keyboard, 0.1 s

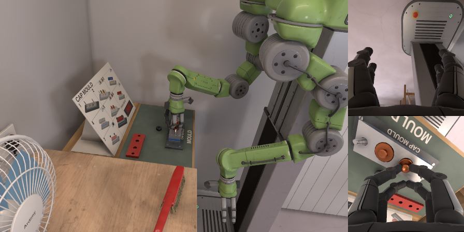R 57 640 939, 0 100 0, 46 0 -89, 11, tips 18 -14 146, 18 13 146, -18 6 143, -18 -6 143. L 300 824 654, 17 99 -1, 5 0 100, 126, tips 18 74 147, 18 -74 147, -18 -74 147, -18 74 147. Base. Camera 1520, 5 53 85, 100 -10 0

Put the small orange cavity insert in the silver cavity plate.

R> f3 x11
